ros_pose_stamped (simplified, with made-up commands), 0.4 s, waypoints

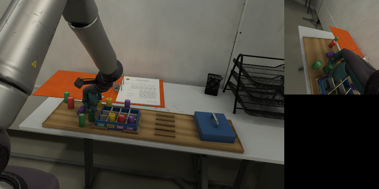R 595 -91 63, 0 0 -100, 80 60 0, 18, tips 15 29 125, 25 61 126, 6 63 125, -10 40 66, -21 39 60. Base. Camera -205 -222 538, 90 -7 -44, -4 -100 8
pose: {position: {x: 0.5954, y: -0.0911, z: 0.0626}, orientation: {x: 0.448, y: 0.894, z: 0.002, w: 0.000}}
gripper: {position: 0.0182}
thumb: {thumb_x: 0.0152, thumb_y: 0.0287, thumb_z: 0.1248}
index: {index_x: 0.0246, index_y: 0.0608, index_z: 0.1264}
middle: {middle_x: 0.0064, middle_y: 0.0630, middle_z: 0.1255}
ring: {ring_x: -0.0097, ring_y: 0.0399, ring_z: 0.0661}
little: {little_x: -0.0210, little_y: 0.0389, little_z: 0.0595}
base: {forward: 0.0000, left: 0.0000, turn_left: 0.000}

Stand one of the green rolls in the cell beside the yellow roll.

pose: {position: {x: 0.5955, y: -0.0916, z: 0.0634}, orientation: {x: 0.448, y: 0.894, z: 0.002, w: 0.000}}
gripper: {position: 0.0025}
thumb: {thumb_x: 0.0159, thumb_y: 0.0372, thumb_z: 0.1231}
index: {index_x: 0.0231, index_y: 0.0542, index_z: 0.1251}
middle: {middle_x: 0.0065, middle_y: 0.0597, middle_z: 0.1247}
ring: {ring_x: -0.0098, ring_y: 0.0398, ring_z: 0.0660}
little: {little_x: -0.0210, little_y: 0.0388, little_z: 0.0585}
base: {forward: -0.0001, left: 0.0004, turn_left: 0.000}
